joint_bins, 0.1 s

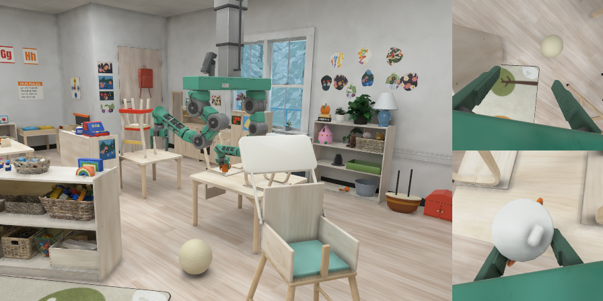R joints -2 -13 23 76 123 81 45, 477 -344 658, 33 -51 -80, -84 -54 0, 61. L joints 23 -60 90 90 116 156 -147, 309 357 937, 7 -2 -100, -84 -53 -5, 104. Torso joints 248. Base. Camera -1696 1327 1370, 78 -60 -20, -61 -79 2

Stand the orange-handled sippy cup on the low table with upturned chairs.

133 144 120 110 127 120 141 126 128 128 128 128 128 128 128 255 128 128 128 128
